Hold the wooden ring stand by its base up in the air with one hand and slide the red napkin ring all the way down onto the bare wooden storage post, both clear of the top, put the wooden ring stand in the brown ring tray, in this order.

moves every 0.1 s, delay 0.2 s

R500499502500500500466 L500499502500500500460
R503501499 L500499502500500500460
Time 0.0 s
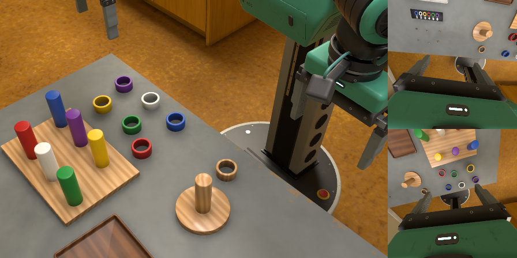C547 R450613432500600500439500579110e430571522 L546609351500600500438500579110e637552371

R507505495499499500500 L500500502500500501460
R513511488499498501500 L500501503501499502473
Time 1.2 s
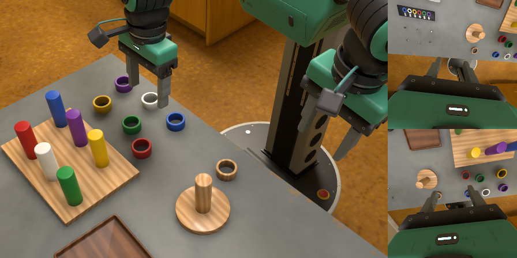C547 R478639401493600493430500571076e442580489 L544614354488599507435487575055e642560369

R531526468497496502500 L499504505502499504500
R530525469497497503500 L499504504502499504500
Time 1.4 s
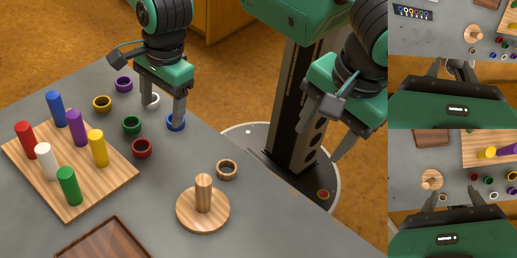C547 R485645393492599491428500569076e448584481 L544616354485599509435484574055e643562368

R529525470497497503500 L499503503502499503500
R525521474497497502500 L499501503501499502500
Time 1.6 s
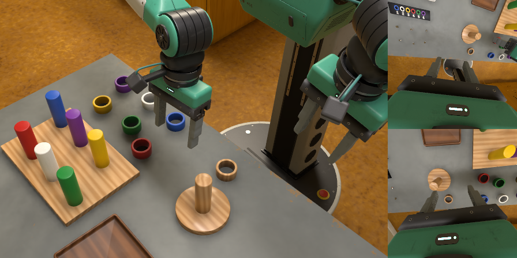C547 R492651386490599489426500567076e454587474 L544617355482598510435480573055e645564368

R519517481498497501500 L499501504501499502500
R512510488498498501500
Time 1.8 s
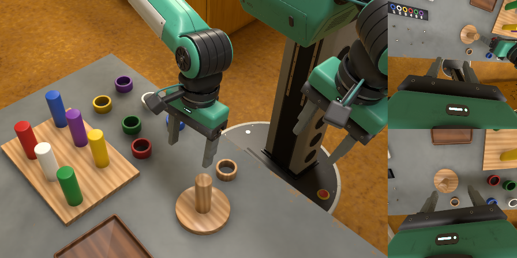C547 R498656379489599488425500566076e460590468 L543617355481597511434479572055e645566367

R507505493 L500500503
R503501498 L500499502500500501500
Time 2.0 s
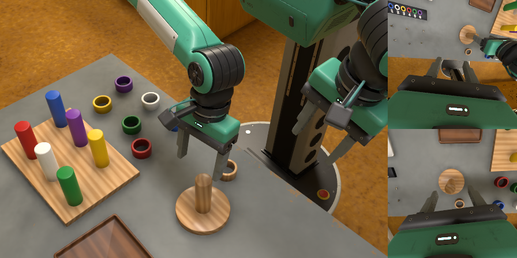C547 R501659376488598486423500564076e463592465 L543618355479597512434477572055e646566367

hold
R500499501 L500499501
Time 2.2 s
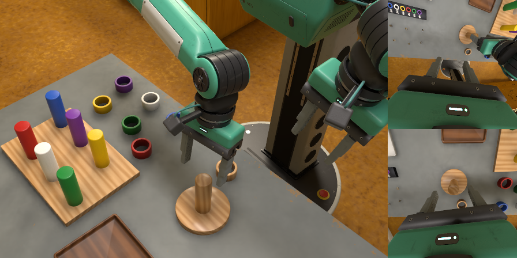C547 R502659375488598486423500564076e464592464 L543618356479597512435477572055e646567367

hold
L500499502
